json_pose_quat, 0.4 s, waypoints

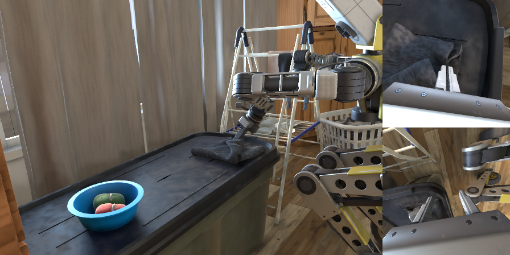R 319 -96 606, 0 21 -98, -100 0 0, 61. L 525 67 470, 56 19 -80, 2 -98 -22, 4. Camera -188 1173 917, 64 -72 -28, -76 -64 -7
{"right": {"position": [0.319, -0.096, 0.606], "rotation": [0.073, -0.702, 0.705, 0.072], "gripper": 0.061}, "left": {"position": [0.525, 0.067, 0.470], "rotation": [0.109, -0.950, 0.022, -0.293], "gripper": 0.004}}

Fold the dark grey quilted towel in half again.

{"right": {"position": [0.319, -0.096, 0.607], "rotation": [0.079, -0.702, 0.704, 0.071]}, "left": {"position": [0.523, 0.060, 0.472], "rotation": [0.108, -0.951, 0.022, -0.288], "gripper": 0.030}}
